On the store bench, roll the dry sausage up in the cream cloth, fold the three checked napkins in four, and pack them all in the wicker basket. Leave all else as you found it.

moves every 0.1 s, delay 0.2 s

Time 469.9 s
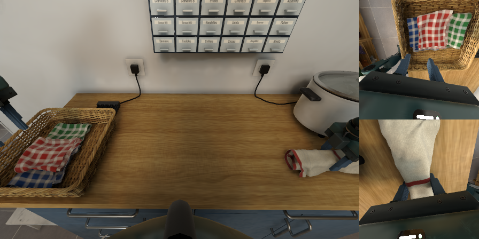C542 R622613317500600499500499400049e634540245 L402567308500600500526500597044e366536245 E500542

R498489500
R498488500
R496487500
R494486500
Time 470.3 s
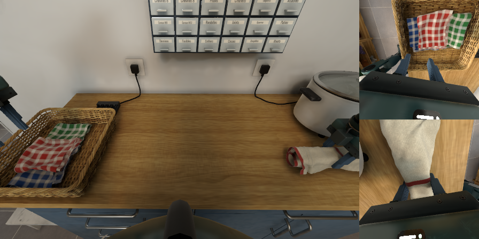C542 R621608317500600500500500400049e634540244 L402567308500600500526500597044e366536244 E500542

R493486500
R492485500
R491484500
R490484500
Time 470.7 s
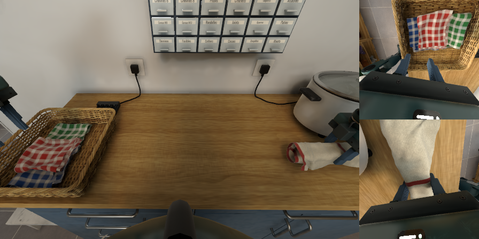C542 R619603317500600500499500400049e634539244 L402567308500600500526500597044e366536244 E500542

R491485500
R494490500
hold
hold
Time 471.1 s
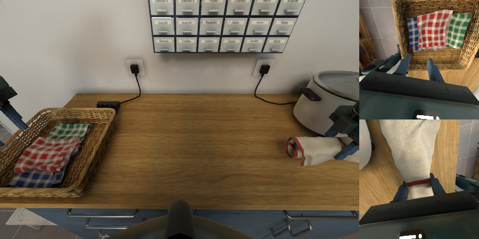C542 R615596317500600500499500400049e634539245 L402567308500600500526500597044e366536244 E500542

hold
R487495500500499500500e499495504
R475491501500497500500e498493508
R469489502500496500500e497494510
R470489501500496500500e497495511
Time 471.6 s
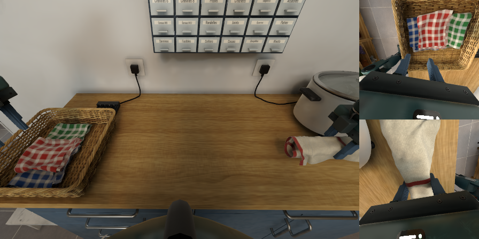C542 R611596317500600500501500400049e633538246 L402568308500600500526500597044e366536244 E500542

R470488502500496500500
R470489501500497500500
R470489501500497500500
R471489501500496500500 L500500500
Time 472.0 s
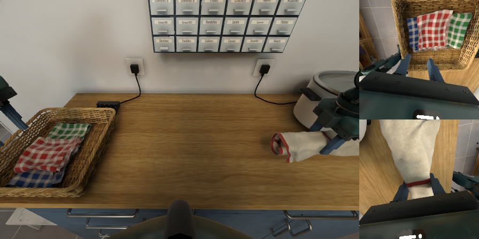C542 R599591318500600500506500400049e632535251 L402567308500600500526500597044e366536244 E500542

R470490502500496500500
R469490502500495501500
R470491503500491501500
R470493504500487500500
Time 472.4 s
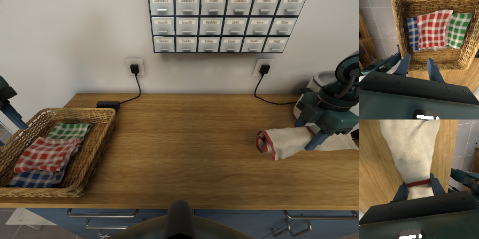C542 R586586318500600500511500401049e630532258 L402567308500600500526500597044e366536245 E500542

R469494505500485500500e488490522
R469494505500485500500e487490522
R469494504500485500500e486490521
R469494504500485500500
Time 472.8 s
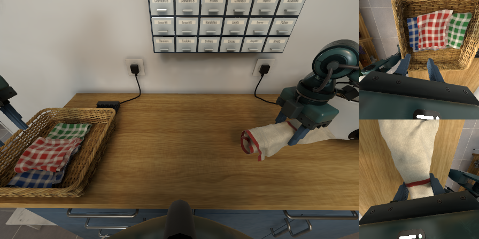C542 R573584320500600499529499404049e625529267 L402567308500600500526500597044e366536245 E500542

R469494505500485500500
R469494505500484501500
R469495505500484501500
R469494505500485500500
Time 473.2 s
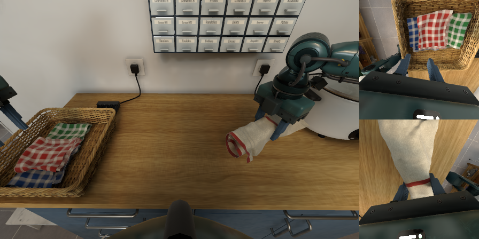C542 R559581322500600500550499413049e618525276 L402567308500600500526500597044e366536245 E500542

R469494505500485500500
R469494505500485500500
R469495504500485500500e479493517
R470496504501485500500e478493516
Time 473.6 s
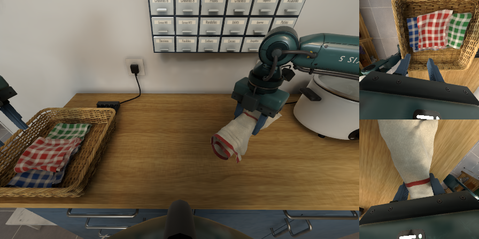C542 R544579325500600499571499430049e607523288 L402567308500600500526500597044e366536245 E500542

R471497505501486500500e478495515
R471498505500488501500
R472498505500489501500
R473498504500489500500
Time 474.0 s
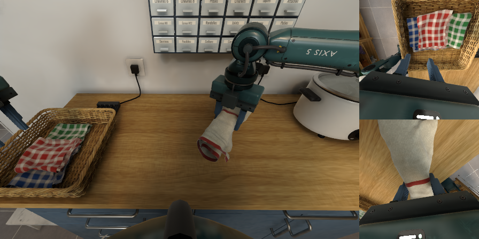C542 R533578327501600500583499445049e599521293 L402568308500600500526500597044e366536244 E500542

R473499504500489500500
R472499505500489500500
R472499505500488500500
R473499504500488500500
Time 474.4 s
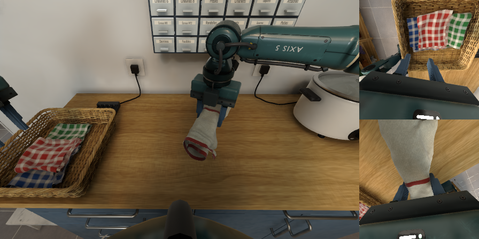C542 R521578329500600499591500460049e589521299 L402568308500600500526500597044e366536244 E500542

R473499504501489500500
R472499505501489500500
R472499505500488500500
R472500505500489501500
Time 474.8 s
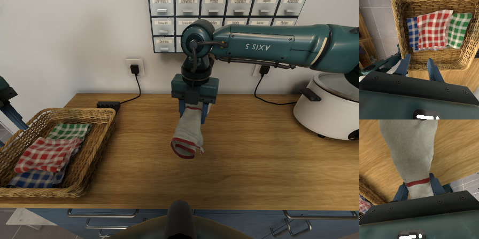C542 R507578331501600500598499478049e575522304 L402568308500600500526500597044e366536244 E500542

R473499505500489501500
R475499504500489500500
R484499502
R495499501501498500500
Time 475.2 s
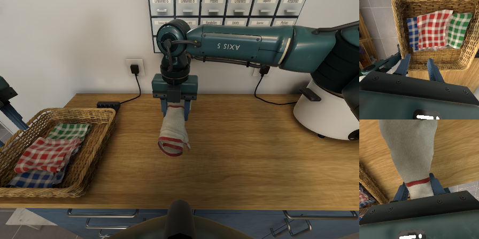C542 R495577333500600499600500496049e563523307 L402568308500600500526500597044e366536244 E500542

R501499500
Re500496499
hold
hold
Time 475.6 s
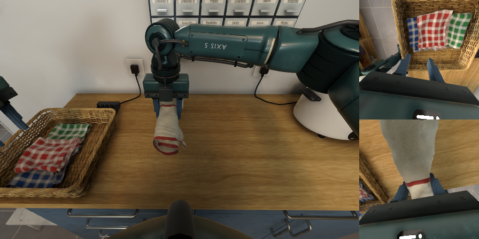C542 R492578334500600500600500499049e562523307 L402568308500600500526500597044e366536244 E500542

hold
R500499500
B500501500
B500503500
hold
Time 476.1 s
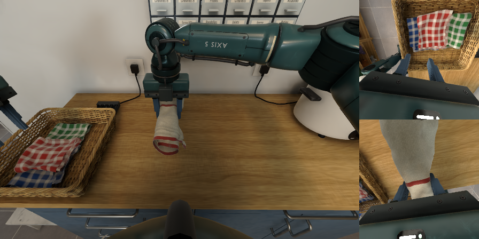C542 R492577334500600500600500499049e562522306 L402567308500600500526500597044e366536245 E500542

hold
hold
hold
hold
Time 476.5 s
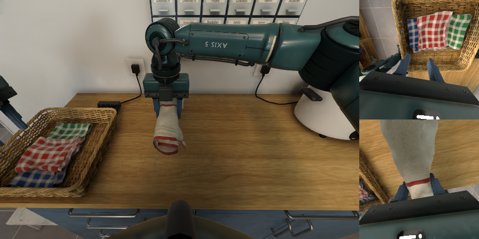C542 R492577334500600500600500499049e562522306 L402567308500600500526500597044e366536245 E500542

hold
hold
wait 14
B496500500
B484500500
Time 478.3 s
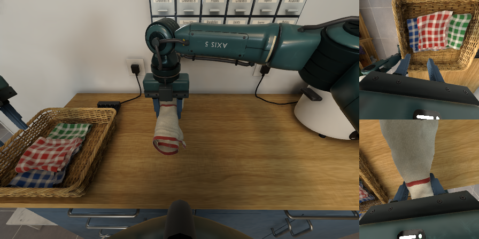C542 R492577334500600500600500499049e562522306 L402567308500600500526500597044e366536245 E500542

B470500500
B464500500
B469500500
B483500500
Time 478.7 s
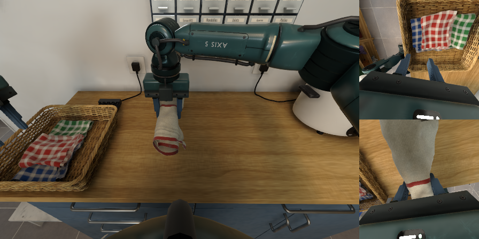C542 R492578334500600500600500499049e562522306 L402567308500600500526500597044e366536244 E500542

hold
B502502500
B502504500
B501506500
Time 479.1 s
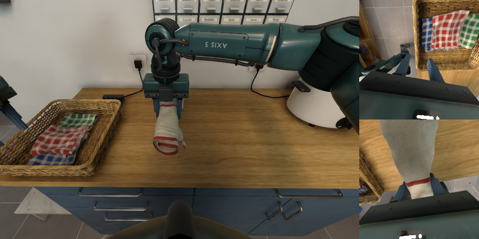C542 R492577334500600500600500499049e562522307 L402567308500600500526500597044e366536245 E500542

B500507500
B500507500
B500508500
B500509500
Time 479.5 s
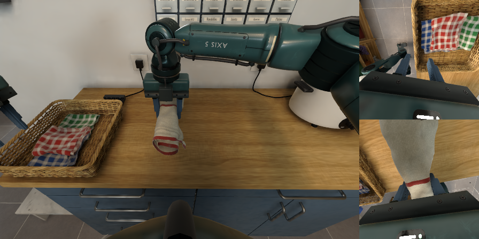C542 R492577334500600500600500499049e562522306 L402567308500600500526500597044e366536245 E500542

B500510500
B500510500
B500510500
B499510500
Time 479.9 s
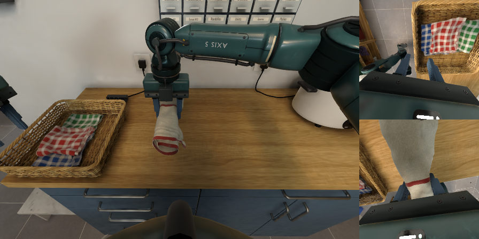C542 R492577334500600500600500499049e561522306 L402567308500600500526500597044e366536245 E500542

B499509500
B500508500
B501507500
B500506500
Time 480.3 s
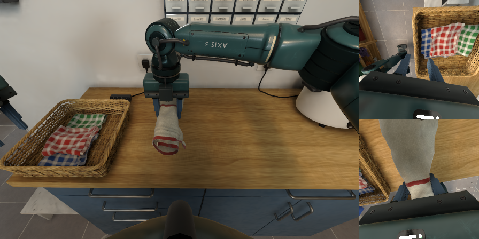C542 R492577334500600500600500499049e562522306 L402567308500600500526500597044e366536245 E500542

B500504500
B500503500
hold
hold
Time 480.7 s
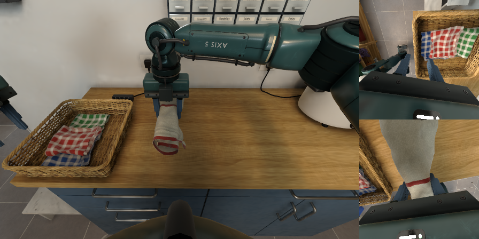C542 R492577334500600500600500499049e562522306 L402567308500600500526500597044e366536245 E500542

B500502500
B500504500
B500506500
B500507500
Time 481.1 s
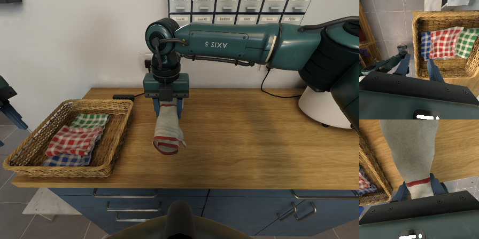C542 R492577334500600500600500499049e562522306 L402567308500600500526500597044e366536245 E500542

B500508500
B500509500
B500509500
B500510500
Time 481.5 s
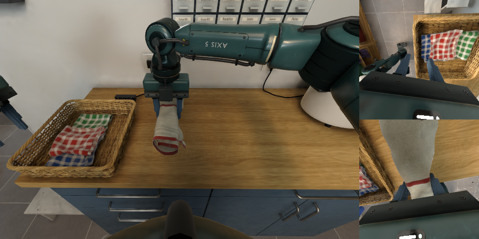C542 R492577334500600500600500499049e561522306 L402567308500600500526500597044e366536245 E500542

B500510500
B500510500
B500509500
B500509500
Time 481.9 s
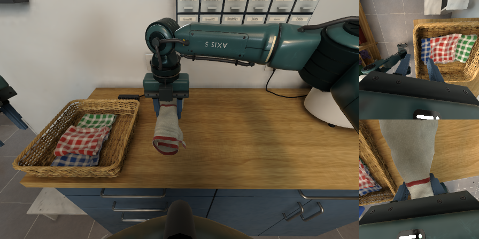C542 R492577334500600500600500499049e561522306 L402567308500600500526500597044e366536245 E500542

B500508500
B500507500
B500506500
B500504500
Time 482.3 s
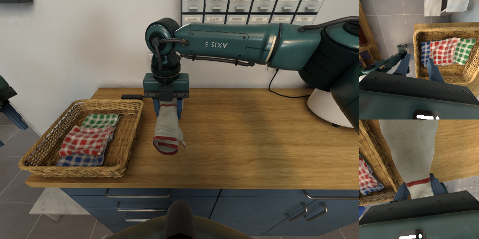C542 R492577334500600500600500499049e562522306 L402567308500600500526500597044e366536245 E500542

B500502500
hold
B500501500
B500503500
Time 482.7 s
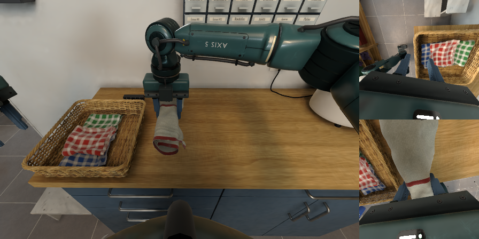C542 R492577334500600500600500499049e562522306 L402567308500600500526500597044e366536245 E500542

B500504500
B500505500
B500507500
B500508500
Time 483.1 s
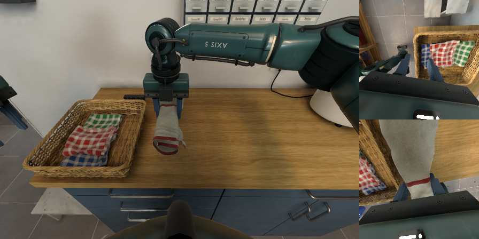C542 R492577334500600500600500499049e562522306 L402567308500600500526500597044e366536245 E500542

B500509500
B500510500
B500510500
B500510500
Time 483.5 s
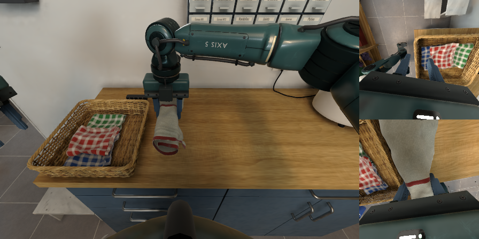C542 R492577334500600500600500499049e561522306 L402567308500600500526500597044e366536245 E500542

B500510500
B500509500
B500509500
B500508500
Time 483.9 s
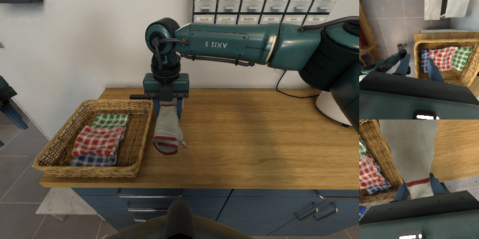C542 R492577334500600500600500499049e561522306 L402567308500600500526500597044e366536245 E500542

B500507500
B500505500
B500504500
hold
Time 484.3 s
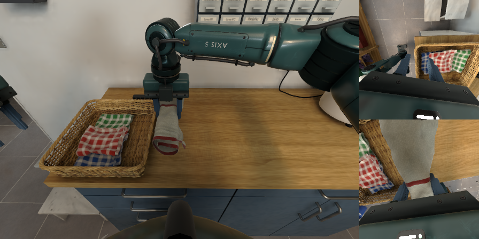C542 R492577334500600500600500499049e562522306 L402567308500600500526500597044e366536245 E500542

hold
B500501500
B500503500
B500505500
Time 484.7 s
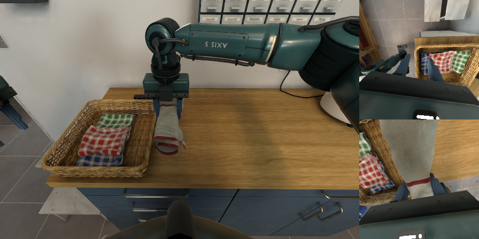C542 R492577334500600500600500499049e562522306 L402567308500600500526500597044e366536245 E500542

B500506500
B500507500
B500508500
B500509500
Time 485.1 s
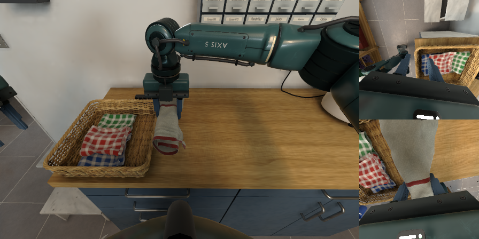C542 R492577334500600500600500499049e562522306 L402567308500600500526500597044e366536245 E500542

B500509500
B500510500
B500510500
B500510500
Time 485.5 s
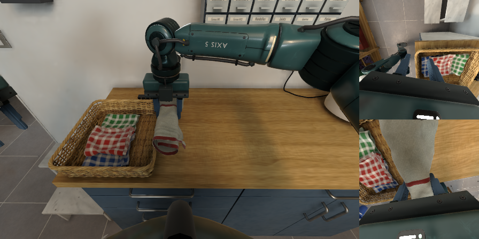C542 R492577334500600500600500499049e562522306 L402567308500600500526500597044e366536245 E500542

B500509500
B500509500
B500508500
B500507500
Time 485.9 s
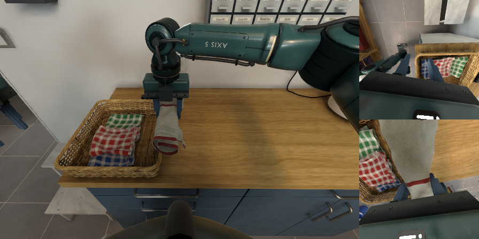C542 R492577334500600500600500499049e562522306 L402567308500600500526500597044e366536245 E500542

B500505500
B500503500
B500502500
hold
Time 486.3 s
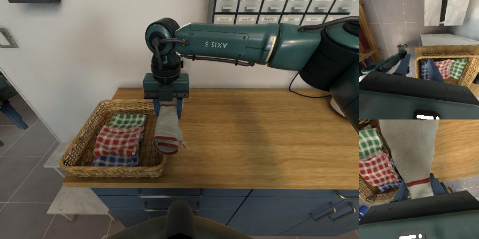C542 R492577334500600500600500499049e562522306 L402567308500600500526500597044e366536245 E500542

B500501500
B500503500
B500505500
B500506500
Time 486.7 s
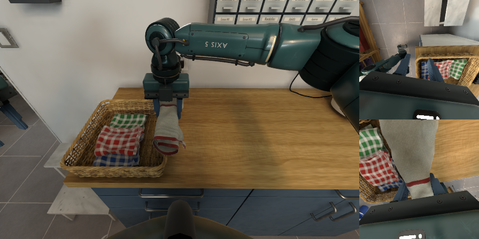C542 R492577334500600500600500499049e562522306 L402567308500600500526500597044e366536245 E500542

B500507500
B500508500
B500509500
B500510500
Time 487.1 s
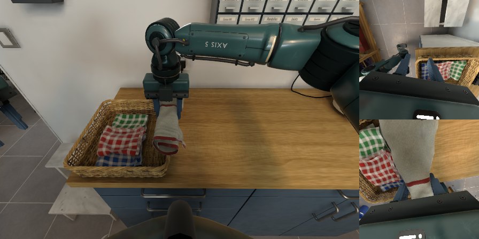C542 R492577334500600500600500499049e561522306 L402567308500600500526500597044e366536245 E500542

B500510500
B500510500
B500510500
B500510500
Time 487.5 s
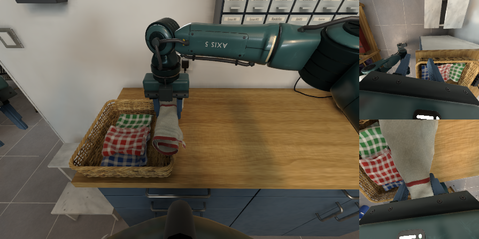C542 R492577334500600500600500499049e561522306 L402567308500600500526500597044e366536245 E500542

B500509500
B500507500
B500506500
B500505500
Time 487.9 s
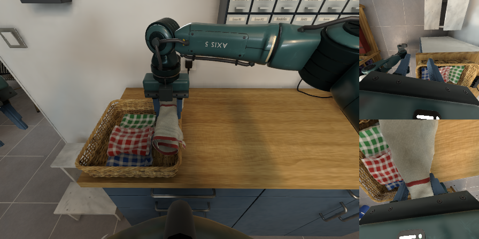C542 R492577334500600500600500499049e562522306 L402567308500600500526500597044e366536245 E500542

hold
B500501500
B500501500
B500503500
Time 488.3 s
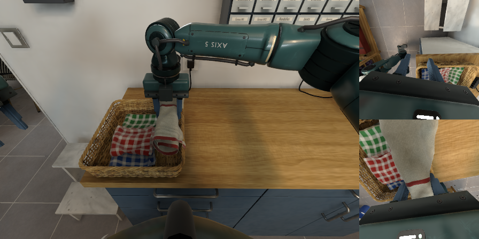C542 R492577334500600500600500499049e562522306 L402567308500600500526500597044e367536245 E500542

B500505500
B500507500
B500508500
B500509500
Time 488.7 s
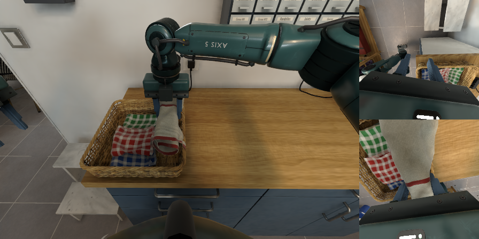C542 R492577334500600500600500499049e562522306 L402567308500600500526500597044e366536245 E500542

B500510500
B500509500
B500508500
B500506500
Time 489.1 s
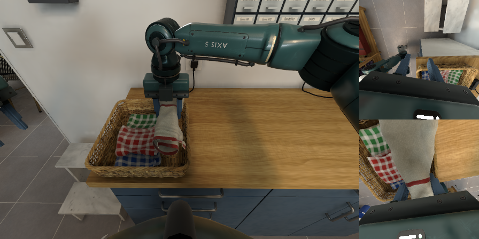C542 R492577334500600500600500499049e561522306 L402567308500600500526500597044e366536245 E500542

B500504500
hold
hold
hold
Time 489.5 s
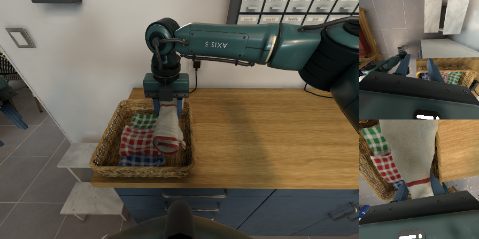C542 R492577334500600500600500499049e562522306 L402567308500600500526500597044e366536245 E500542

hold
hold
R501503504
R502507509
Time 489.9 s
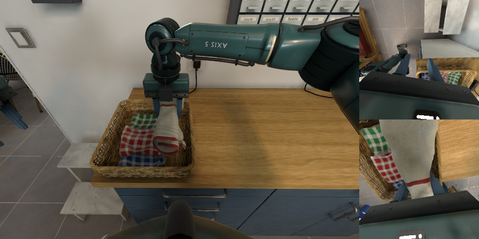C542 R492577334500600500600500499049e562522306 L402567308500600500526500597044e366536245 E500542

R502509511
R501509510
R501510509500499500500
R502510508
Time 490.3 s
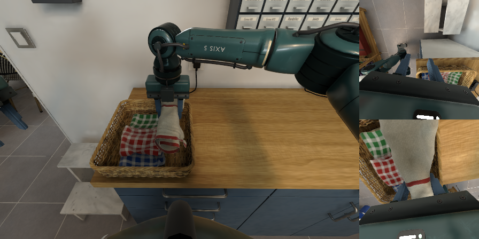C542 R493580337500600500600500499049e561524307 L402567308500600500526500597044e366536244 E500542

R501510507
R500510505
R500511503
R500511503
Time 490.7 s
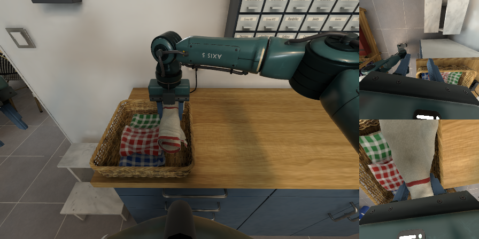C542 R493585341500600500600500500049e560527307 L402567308500600500526500597044e366536245 E500542

R500512502
R500512502
R500512502
R500511502
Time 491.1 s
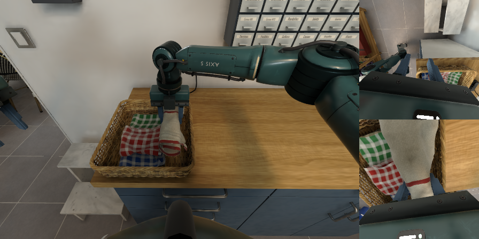C542 R493591342500600500600500500049e560530308 L402567308500600500526500597044e366536245 E500542

R501512501
R501512500
R501512500
R501512500
